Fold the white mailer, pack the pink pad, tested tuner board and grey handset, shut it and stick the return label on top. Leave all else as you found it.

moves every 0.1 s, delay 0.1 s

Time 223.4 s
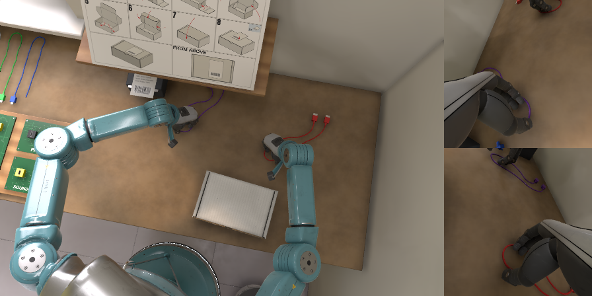C577 R542812324509598480456522587040t515519625i521575625m504574625e548754242 L469811347481597485422476442030t515475625i522429626m504431625e393748314

R507491497e508493496 L493483498i500502500m500501501
R506484497i500499500
R506476493i500498500 L499499500i500502500m500501500
R505472488
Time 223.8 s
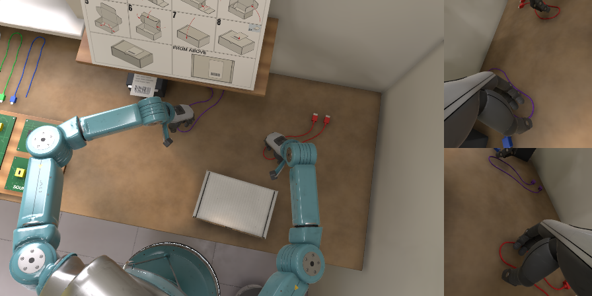C577 R544807323510597480457522587041t515519625i521577625m504574625e550751242 L467805346481597485422476442029t515475625i522430626m504431626e389745314

R504479490
Ri500499500
hold
hold
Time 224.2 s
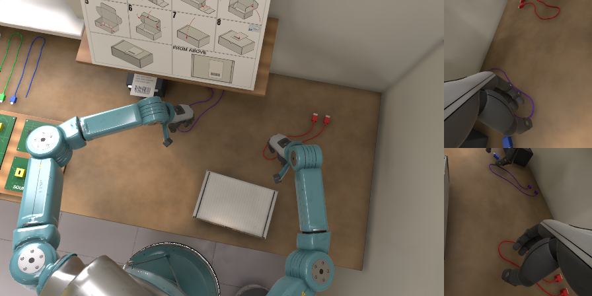C577 R546800320510598480457522587041t515519625i521575625m504574625e555749238 L467805346481597485422476442029t515475625i522431626m504432625e389745314

hold
hold
R500500500
L500499500
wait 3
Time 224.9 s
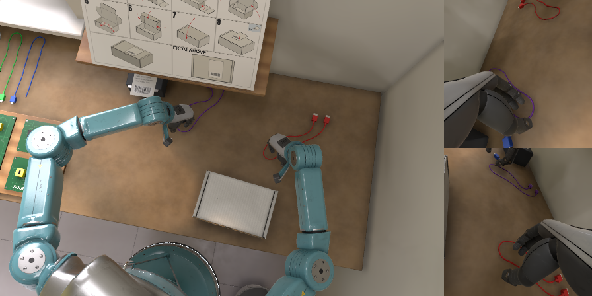C577 R546800320510598480457522587040t515519625i521575625m504574625e555749238 L467805346481597485422476442029t515475625i522431626m504432625e389745315

R500499500 L500501500
R500496500e497500500 Le501495500
R500492500e494499500 Le502493498
R499489500e491495500 L500500500e503492496
R500486500e490490500 Le504492494
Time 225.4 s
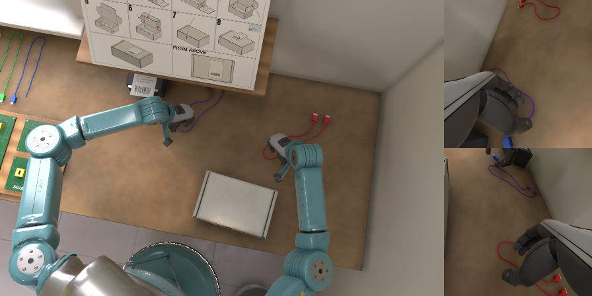C577 R546798320510598480456522587040t515519625i521575625m504574625e554749238 L467805346481597485422476442029t515475625i522431626m504432625e389744314

R500483500e489486500 Le505490493
R500481500e489483500 Le506489492
R499481500e489482500 L500502499e506489492
R500480500e489481500 Le506489492
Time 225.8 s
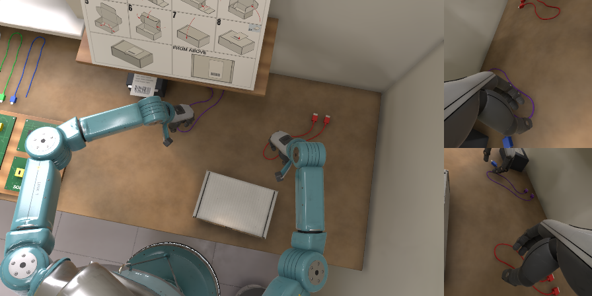C577 R546791320510598480457522587040t515519625i521575625m504574625e549743239 L467805346481597485422476443029t515475625i522431626m504432625e391740312

R500480500e489480500 L500501500e507490491
R500481500e489479500 Le507489491
R500483500e488480501 L500500500e508489491
R500485500e488480501 L500500500e508488491
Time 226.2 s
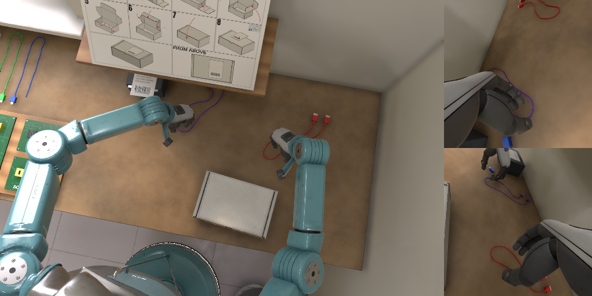C577 R546782320510598480456522587040t515519625i521575625m504574625e545734239 L467805346481597485422476443029t515475625i522431626m504432625e394735308

R500488501e490482501 Le507490492
R501491501e492487501 L500499500e505493494
R500495500e494494501 Le503496497
R500498500e496499500 L500499500
